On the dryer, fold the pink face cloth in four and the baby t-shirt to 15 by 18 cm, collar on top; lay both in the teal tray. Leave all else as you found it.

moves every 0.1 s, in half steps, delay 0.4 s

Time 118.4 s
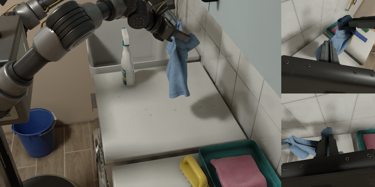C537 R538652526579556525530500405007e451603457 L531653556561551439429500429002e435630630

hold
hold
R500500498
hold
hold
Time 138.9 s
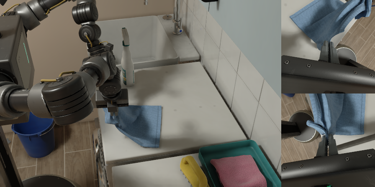C537 R469709493498594535600500506005e453628411 L461708539531586460420500440002e438632626

R497430505506506499500 L495432505500504500500e467456509
R495430503506506501500 L495432503498504500500
R494430501508506500500 L494430501496502499500
R494432501508506500500e471478488 L494432501495502497500
R493434504508506500500 L495432503495502497500
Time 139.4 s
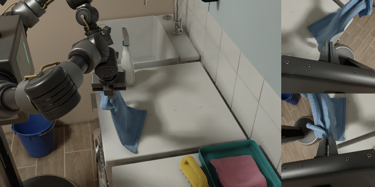C537 R469690494500592540600500501005e446621408 L460690541530586460419500441002e431621628

R493432504506504501500 L493432506497504496500
R493432504506504499500 L491434504497504496500
R494444501506504499500 L493444504497502496500
R496458501506504499500 L494458501e479482506
R498480500 L498478500498500500500e486488503
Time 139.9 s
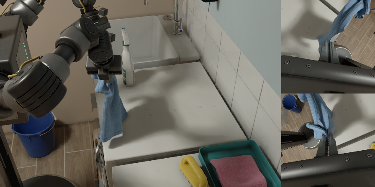C537 R467672495502589546600500496005e439616404 L459672541530584456418500443002e423612632

R500494500
hold
hold
hold
hold
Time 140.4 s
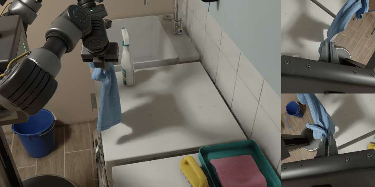C537 R466662495504587550600500493005e435613403 L457661542531583454417500444002e417607634

hold
hold
hold
hold
hold
